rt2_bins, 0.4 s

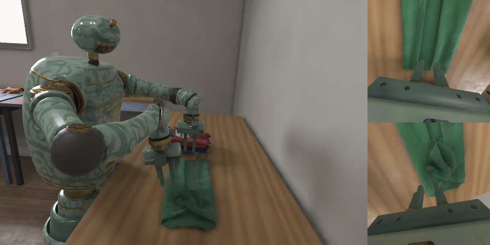R 422 -199 96, 20 0 -98, 98 -2 20, 27. L 471 80 92, 1 -1 -100, -100 1 -1, 25. Base. Camera 515 -846 501, -8 95 -30, 99 10 5

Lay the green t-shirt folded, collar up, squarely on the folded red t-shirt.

0 128 128 128 128 128 128 193 128 128 128 128 128 128 197 128 68 108
